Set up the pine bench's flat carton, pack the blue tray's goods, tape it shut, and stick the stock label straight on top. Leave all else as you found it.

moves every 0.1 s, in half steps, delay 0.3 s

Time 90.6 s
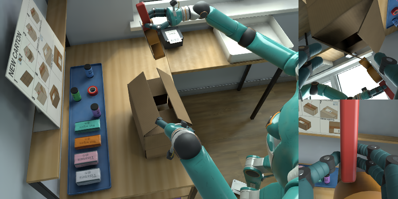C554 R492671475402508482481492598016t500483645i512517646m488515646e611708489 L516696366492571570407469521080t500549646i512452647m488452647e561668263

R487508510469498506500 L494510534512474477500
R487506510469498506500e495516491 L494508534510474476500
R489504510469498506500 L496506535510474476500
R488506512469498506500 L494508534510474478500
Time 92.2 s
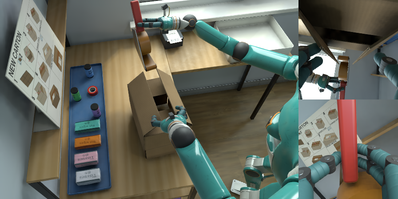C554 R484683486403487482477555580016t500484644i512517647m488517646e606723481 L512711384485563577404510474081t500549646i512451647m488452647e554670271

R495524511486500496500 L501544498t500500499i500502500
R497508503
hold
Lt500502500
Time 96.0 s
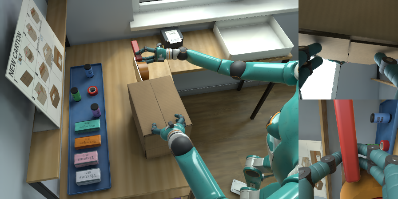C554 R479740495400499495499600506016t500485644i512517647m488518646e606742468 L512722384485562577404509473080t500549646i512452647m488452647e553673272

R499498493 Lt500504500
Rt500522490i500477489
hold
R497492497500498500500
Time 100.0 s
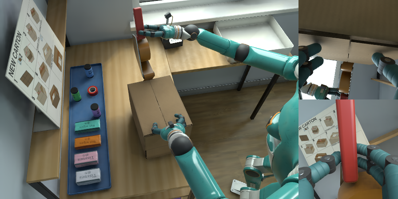C554 R486679469404480482475538589016t500484645i512516647m488517646e609725482 L512722384485562577404509474076t500545645i512452646m488453647e552673272

R516476439535498509500
R516476437535498509500
R516474439533500510500
R510482452527500508500
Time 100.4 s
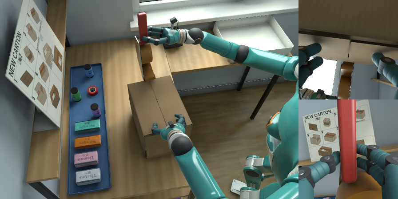C554 R490674456405478476473512596016t500483645i512516646m488516645e608726481 L512722384485562577404509474076t500546645i512452646m488453647e552673272

R504490476m500480491 Li500500501
hold
hold
hold
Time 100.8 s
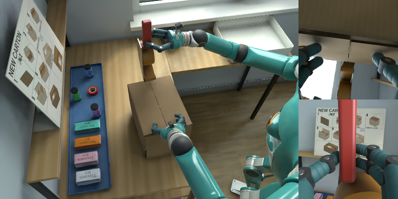C554 R493670445407479471473489596016t500482646i512516646m488515645e606724480 L512722384485562577404509474076t500546645i512452646m488453647e552673272

hold
R502504496506500501500
R505510493508500501500t500525488i500479491
R502516494
R499516497e507504503
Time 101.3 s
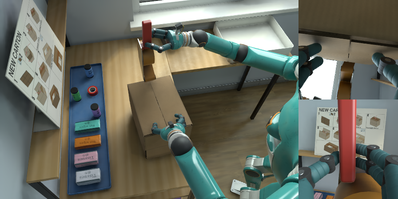C554 R493670445407479471473489596016t500483646i512516646m488515645e606724480 L512722384485562577404510474076t500546645i512452646m488453647e552673272

R498516499502500501500
R499514502
R499510502
hold
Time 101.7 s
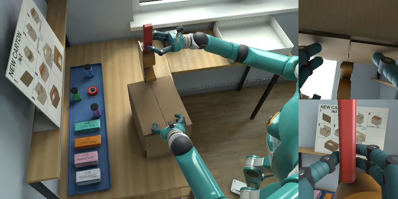C554 R494673444407479471473486595016t500483646i512516646m488515645e608726481 L512722384485562577404510474076t500546645i512452646m488453647e552673272

R498500499
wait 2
Rt500526487m500481492
hold
R497502501
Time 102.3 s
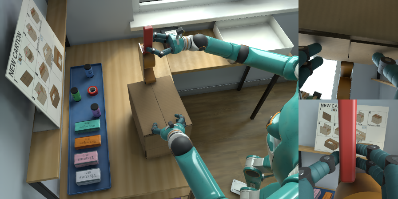C554 R494675444407479471473486595016t500483645i512516646m488515645e609726481 L512722384485562577404510474076t500546645i512452646m488453647e552673272

hold
hold
R498502499
hold
R498504499
R498508499
R498510499
hold
R496510500
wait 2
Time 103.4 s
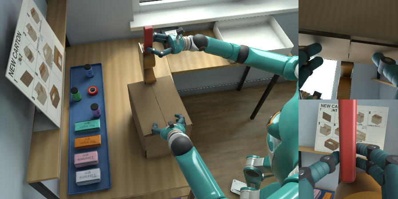C554 R494675444407478471473486595016t500483645i512516646m488515645e609727481 L512722384485562577404510474076t500546645i512453646m488453647e552673272

R492512518492500494500
R486514537482500492500
R485516546475500491500
R484516541479500493500
R491516516499500497500
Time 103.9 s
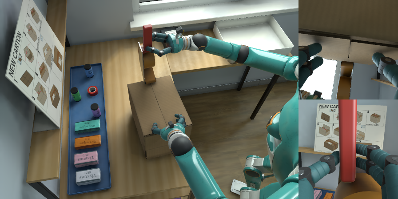C554 R493676448406478472473493596016t500483645i512516646m488515645e609727482 L512722384485562577404510474076t500546645i512453646m488453647e552673272

R501512487516500503500m500482493
R509512454514500502500
R514514434507500499500
R515518426
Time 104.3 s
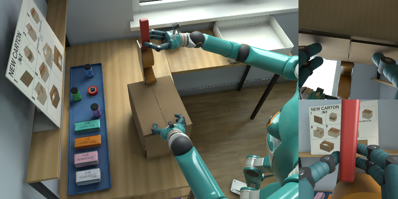C554 R492677451406478473473497596016t500483645i512517646m488514645e610726483 L512722384485562577404510474076t500546645i512453646m488453647e552673272

R515514426 L497510497
R516512424 L494490493
R515512430e486534457 L490472489
R511512455e493520475 L491468492
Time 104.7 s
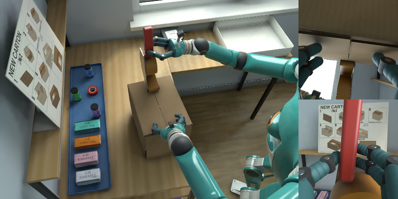C554 R495677439406478472473495596016t500483645i512517646m488514645e607733476 L512722384485562577404510474077t500546645i512453646m488453647e552673272

Re501506494 Lt500501500m500499500
Ri500476490m500484493
hold
hold
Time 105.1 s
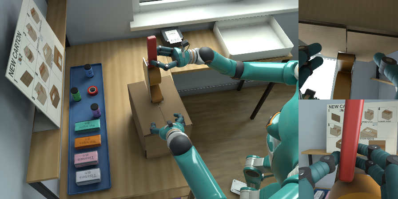C554 R498677427406479473473496596016t500483646i512517646m488514645e604740467 L511718382485563577404510474079t500548645i512452647m488453647e553672271

hold
L499502502
hold
L497502501
L498502499
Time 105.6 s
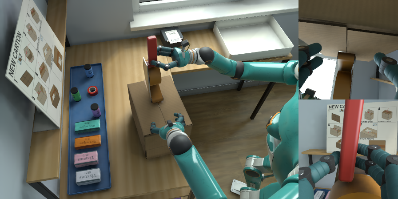C554 R498677427406479473473496596016t500483646i512517646m488514645e604740467 L511718382485563576404509474080t500549645i512452647m488452647e553672271

hold
hold
R501508487 L485496494t500492500i500508500m500508500
R504508476 L471492487500502500500t500488500i500512500m500512500
R504510471 L463494484503508497500i500512500m500512500
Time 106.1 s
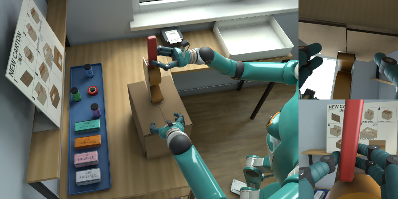C554 R498677428406478473473496596016t500483646i512517646m488514645e604740467 L511718382485563576404509474080t500549645i512452647m488452647e553672271

R504510476 L463498486507516494500t500489500i500512500m500512500
R502510479 L464504489509522493500t500489500i500512500m500512500
R501510483 L467506490510528491500t500488500i500512500m500512500
R502510486 L467508490512530492500t500497499i500503499m500503499
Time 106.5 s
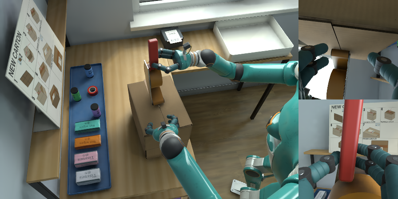C554 R500677423406479473473495596016t500483646i512517646m488514645e602742463 L504717380491561579403512480055t500537645i512465647m488465647e552676272

R502510486 L466508492513530490500t500488497i500510498m500510498
R502512479 L470514494512528492500t500497499i500503499m500503499
R505510474e498508488 L476522496509524493500t500487497i500510498m500510498
R506510470t500527486m500485494e499508487 L486530496506514496500t500502502i500499501m500499501
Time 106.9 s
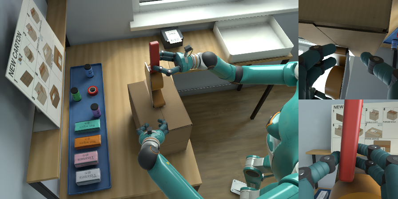C554 R500677420406478473473495596016t500483645i512517646m488514645e602742461 L498717378510555583402518500037t500528645i512474646m488474646e547683276

R507510464e497510481 L494534498t500495499i500505499m500504499
R510510452e494514469 L498526499500500500500t500506502i500497501m500497501
R514512438e492518459 L500522500i500497501
R514512432e492518453 L498522499
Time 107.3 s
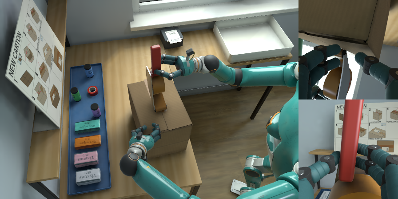C554 R502677414406478473473496596016t500483645i512517646m488514645e601744457 L494722377524548584404522515024t500520644i512479646m488480646e542692285

R515512430e491516450 Li500496502m500498501
R515510430e492514448 Lt500506502
R514510428e492512448
R514498432503500499500e489502450 Lt500507502i500496502
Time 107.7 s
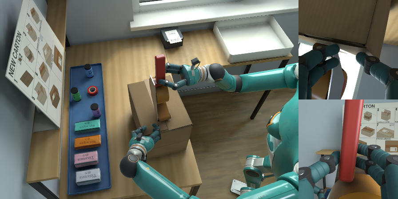C554 R506677400406478473473495596016t500483645i512517647m488514645e598747446 L494722377524547585404522516025t500520644i512479645m488478646e542692286

R513490436504500500500e485494454 Lt500508503i500495503
R514492438515500505500e487490475 Lt500509503
R516500439529500508500e490486493 Li500495503
R517508442535500511500e490486502 Lt500510502
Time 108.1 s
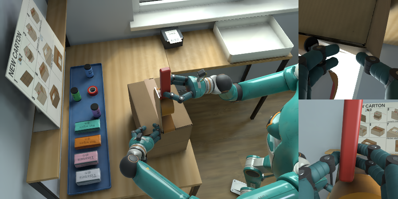C554 R509677387406479473473496596016t500483645i512517646m488514645e597748437 L494722377524547585404522516026t500520644i512479645m488477647e542692286

R514512443536500511500e489486506 Lt500510502i500494502
R513514445537500510500e489482506 Lt500511502i500493502
R513514445537500510500e488478503
R513514445537498510500e486476503 Lt500511502
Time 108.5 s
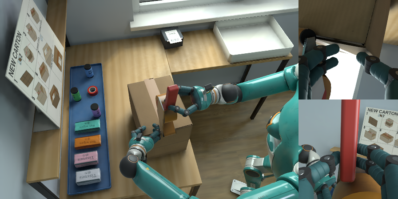C554 R513678372407480468475471592016t500483645i512517646m488515646e594746434 L494722377524547585404521516027t500521645i512479646m488477647e542692285

R512514446535500509500e483476499 L500524500t500512503i500494502
R513512445537500510500e481472498 Li500495501
R514514443537500510500e480470496 Lt500512503i500497501
R514512443537500510500e481468494 Lt500512503i500499500
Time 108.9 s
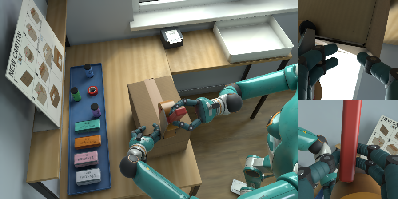C554 R516681362409482464477449583016t500483645i512517646m488515646e592743434 L494722377524547585404521516029t500522645i512475648m488477647e542692285

R513514445537498510500e481466489 Lt500513503i500503499
R512518446537498510500e482468490 Li500505498
R510526452537500510500e486472492
R509540460536500511500e490480498 L499524502
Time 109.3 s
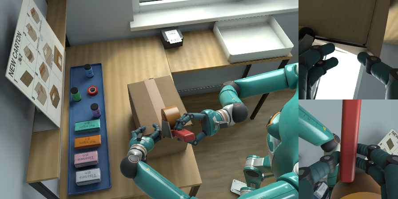C554 R520684347410486459482425564016t500483645i512517646m488515646e587735431 L494722377524547585403520516031t500523645i512473648m488477647e542692285

R505556469535500511500e495488507 Lt500513502
R502562475535500509500e497492507
R505560474537500510500e497490503
R505564474539500510500e496492498
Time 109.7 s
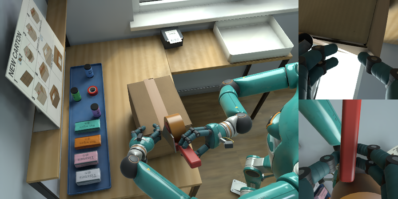C554 R523693338411490456489410542016t500483645i512517646m488514646e585731430 L494722377524547585403520516030t500523645i512476647m488477647e542692285

R505562474537500510500e495490496
R505562474537500510500t500528485i500477490m500487495e494488493 Lt500512503
R505564474537500510500e494488489
R504562476538500508500e493488486
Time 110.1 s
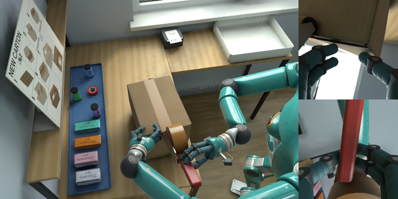C554 R525706332411496454496402517016t500482646i512517646m488514645e585730430 L494722377524547585403520516031t500524645i512477647m488477647e542692285

R505560474539500510500e495488482
R506562472537500510500e494488478 Lt500511503
R505558474535500509500e495488476
R502536486522500505500e497492486
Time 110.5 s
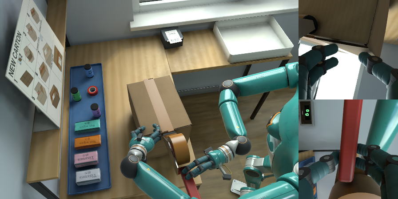C554 R526720326411502454503401490016t500482645i512517646m488514645e584729427 L494722377523547585403520516031t500524645i512477647m488477647e542692285

R500512496508500501500 Lt500510503
hold
hold
R498498506504500500500
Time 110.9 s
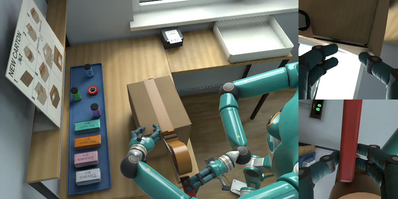C554 R527728322411505455508404475016t500482645i512517646m488514645e584728423 L494722376523547585403520516030t500524645i512477647m488477647e542692285

R495496511
R494498515504498500500 Lt500510502
R493500517
R492500518
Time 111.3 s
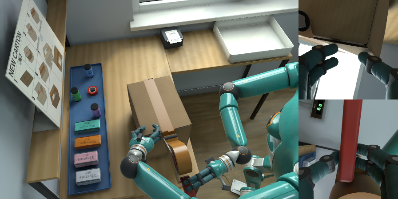C554 R527728322411506455507404473016t500482645i512517646m488514645e584728423 L494722376523547585403520516030t500524645i512477647m488477647e542692285

R494500519
Lt500509502
R493500510
hold
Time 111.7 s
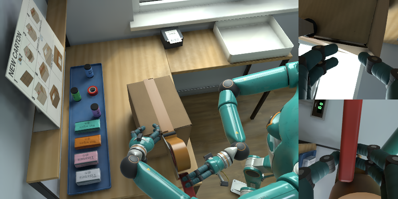C554 R527728326412506453508404473016t500482645i512517646m488514645e583727428 L494722377523547585403520516030t500524645i512477647m488477647e542692285

hold
R492500508 Lt500508502
R492500509
Lt500507502
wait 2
R493482510493502497500
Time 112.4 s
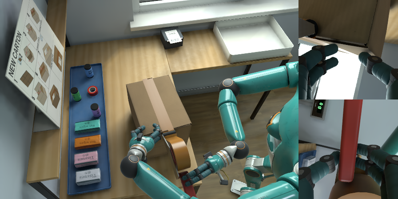C554 R526728326412506453508404473016t500482645i512517646m488514645e583727428 L494722377524547585403520516031t500525645i512477647m488477647e542692285

R493464512483504495500e499498506 Lt500506502
R492456514479504493500e499498506
R492462514481502494500e499500506
R492488514e500504509
R493516512504502502500e502506510 Lt500505502
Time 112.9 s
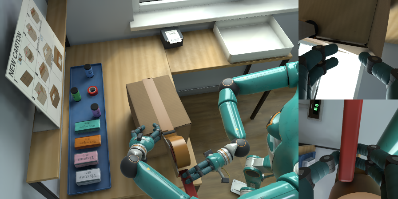C554 R526721327412504454504401484016t500482645i512517646m488514645e583727428 L494722377524547585403520516031t500525645i512477647m488477647e542692285

R493532510e506510507
R492538509t500528484m500488495e508514506
R492540508e508518506
R494536508e507516505 Lt500505501
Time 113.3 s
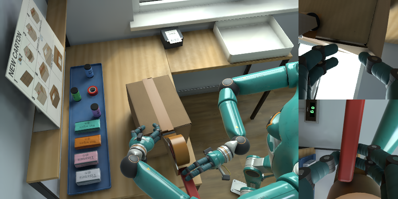C554 R526721328412503453503401488016t500482645i512517647m488514645e584728429 L494722377524547585403520516031t500524646i512477647m488477647e542692285

R494524508e504508506
Re500500504
Lt500504501
hold
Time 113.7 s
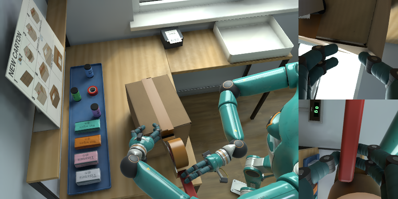C554 R526729328412503453503401488016t500482645i512517646m488514645e586733430 L494722377524547585403520516031t500524646i512477647m488477647e542692285

R493496510502502501500
R490476518489502495500
R488456528477502492500
R486446533471502492500e504502521
R485444535469502491500e503502519
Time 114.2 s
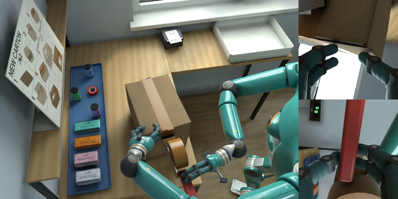C554 R526728328412503453503401490016t500482645i512518647m488514645e586733430 L494722377524547585403520516030t500524646i512477647m488477647e542692285

R487446536469502491500m500489497e504504517
R486452537469502491500e505508518 Lt500504501
R485456539471502492500e508510517
R484458541471502492500e510512517
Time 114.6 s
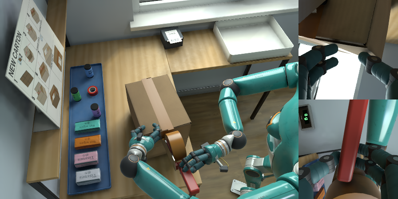C554 R524715335412497453494402518016t500482645i512518647m488513645e587735434 L494722377524547585403520516030t500524645i512477647m488477647e542692285

R484458541471502492500e508510517
R486460542471502492500e509510515
R487460540468500493500e508512512 Lt500504501
R487464536472500494500e507510509
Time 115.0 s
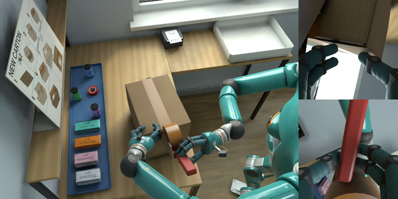C554 R521706343411492455487410541016t500482645i512518647m488513646e590738437 L494722377524547585403520516030t500524645i512477647m488477647e542692285

R490478522485500495500e504504506 Li500501500
Re501498503
hold
hold
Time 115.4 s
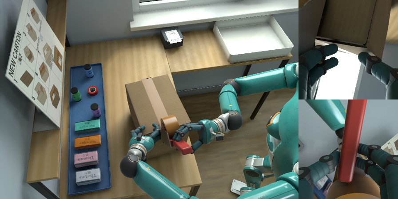C554 R519699350410488458483421559016t500482645i512518647m488514646e591741438 L494722377524547585403520516030t500524645i512477647m488477647e542692285

R513472471492500499500e491494466 L495480496
R525444448478500495500e486492433 L491442496
R528430462472496494500m500487495e489492445 L494428499t500501500
R519434497469492495500e497498477 L500454500t500498500
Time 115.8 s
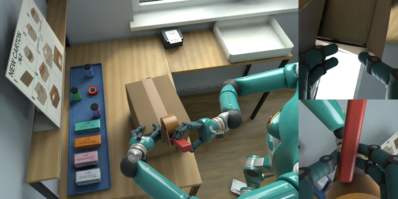C554 R520697349410487458482424562016t500483645i512518647m488515646e591741435 L494721377524548584404521516032t500526646i512477647m488477647e542691286

R509438526469488497500e500502500 L501476503t500497499
R503438534468486499500e502502510 L499488502
R500440539466488498500e503502512 L501492498
R502440546466488498500m500485494e503500514 L503490499
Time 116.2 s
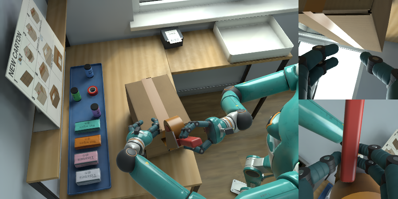C554 R524682346412481457475441577016t500483644i512518647m488515647e590740427 L493710377524549584404522515032t500526646i512477647m488477647e542686287

R496446564469492495500e503502523 L503492499
R491454581474496495500e502500536 L502494501
R483470593483500495500e504498552
R478486600490504493500e508496562
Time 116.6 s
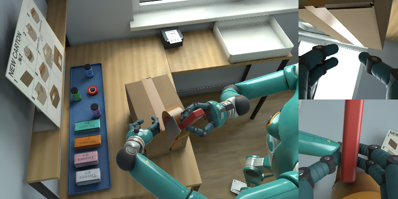C554 R524669357415472456467464587016t500484644i512518647m488515647e590740431 L493708377524549584404522515030t500524645i512477647m488477647e542685287

R478492602492506492500e512494567
R478494602494506493500e514492567
R477496603495506491500e517490566
R475496603495508491500e518488564
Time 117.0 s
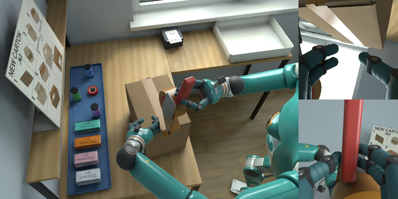C554 R520665378413472461467475591016t500484644i512518647m488515647e592739443 L493707377524549584404522515030t500524645i512477647m488477647e542685287

R475494603495508491500e520486563
R477496603495506491500e523484562
R478494602494506493500t500526486i500475489m500484493e524482561
R478496595494508493500
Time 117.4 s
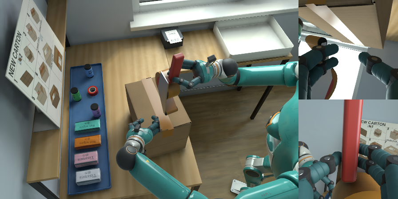C554 R515664398409475466470480593016t500484644i512518647m488516647e595738454 L493707377524549584404522515030t500524645i512477647m488477647e542685287

R487496560
R496498520
hold
R499500497501500498500
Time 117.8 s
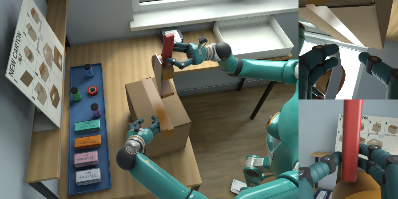C554 R511664419407479471473486595016t500484644i512518647m488516647e600734466 L493707377524549584404522515030t500524645i512477647m488477647e542685287

hold
hold
hold
Rt500525487m500483493
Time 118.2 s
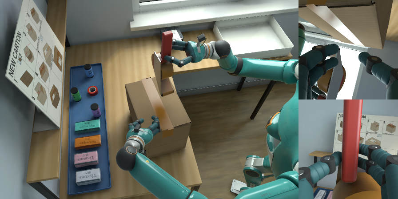C554 R510664420406480471473486595016t500484644i512518647m488516646e600733468 L493707377524549584404522515030t500524645i512477647m488477647e542685287

R503498499
L502498501
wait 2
R501498498
hold
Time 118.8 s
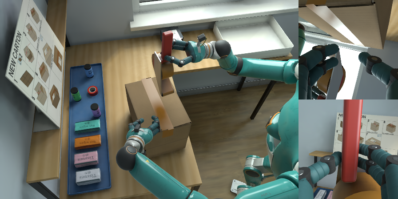C554 R511664420406480471473486595016t500484644i512518647m488516646e600733468 L494707377524549584404522515030t500524645i512477647m488477647e542685287

B502499502
B506494508
B513488517
L498502504 B520482526
B526477534
